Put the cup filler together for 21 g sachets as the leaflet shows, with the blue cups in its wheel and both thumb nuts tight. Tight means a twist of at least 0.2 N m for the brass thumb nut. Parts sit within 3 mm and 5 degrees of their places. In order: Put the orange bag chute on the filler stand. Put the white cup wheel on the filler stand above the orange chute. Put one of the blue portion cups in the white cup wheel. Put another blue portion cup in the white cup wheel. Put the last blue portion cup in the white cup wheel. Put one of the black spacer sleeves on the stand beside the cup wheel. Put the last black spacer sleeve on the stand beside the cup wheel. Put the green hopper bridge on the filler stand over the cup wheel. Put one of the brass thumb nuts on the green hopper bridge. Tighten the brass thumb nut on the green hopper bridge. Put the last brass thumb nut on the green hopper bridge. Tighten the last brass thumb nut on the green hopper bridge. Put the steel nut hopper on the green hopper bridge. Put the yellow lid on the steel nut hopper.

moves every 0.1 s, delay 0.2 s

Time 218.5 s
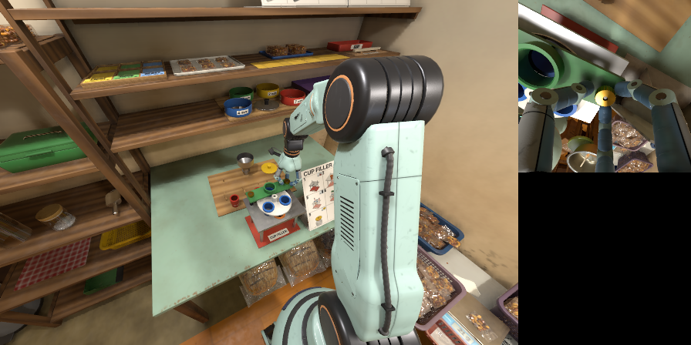C544 R530636379500600500583500556031t500476647i519512646m480512646e537524308 E476544

R500500500500446500500i501500500
R500500500500446500500
R500500500501446501500
R500500500501445501500
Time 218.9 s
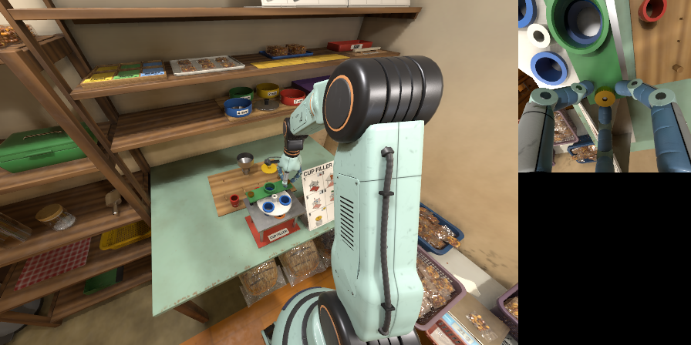C544 R530636379500600500515500599032t500476647i521512647m480512646e537524308 E476544

R500500500500445500500
R500500500500446500500
R500500500500446500500
R500500500501445500500
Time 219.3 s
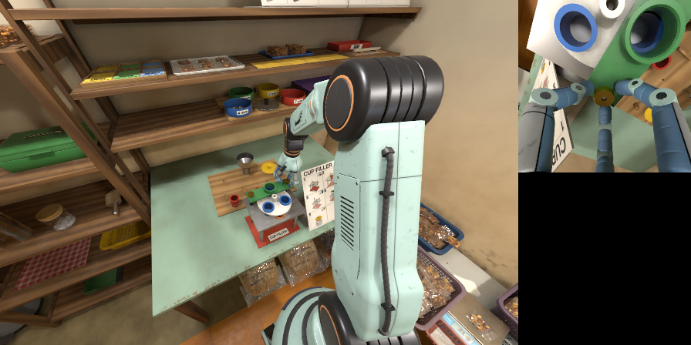C544 R530636379500600500437500578032t500476647i521512647m480512646e537524308 E476544

R500500500501446500500
R500500500500446500500
R500500500500445500500
R500500500500446500500
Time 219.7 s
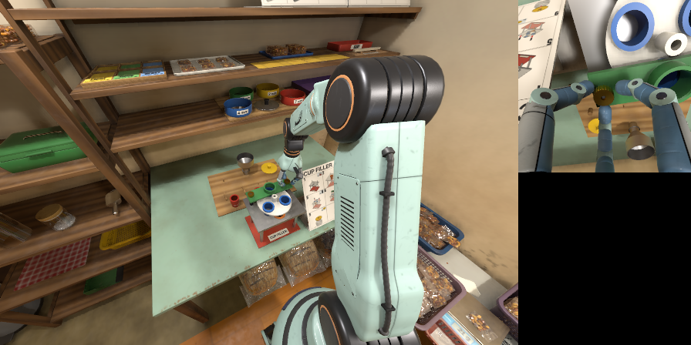C544 R530636379500600500400500506032t500476647i521512647m480512646e537524308 E476544

R500500500501446500500
R500500500501445501500
R500500500500445500500
R500500500500446500500
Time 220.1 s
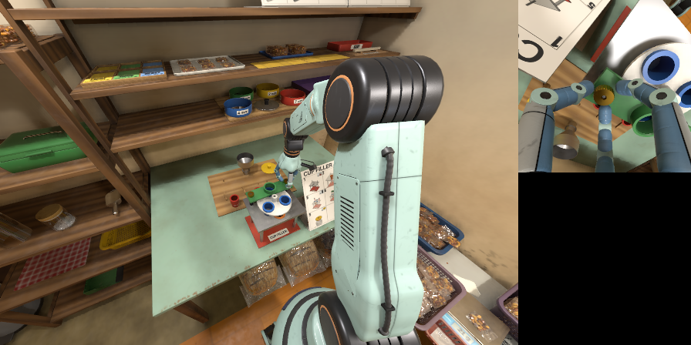C544 R530636379499600500428500430032t500476647i521512647m480512646e537524308 E476544

R500500500500449500500
R500500500500469500500
R500500500500490500500
hold
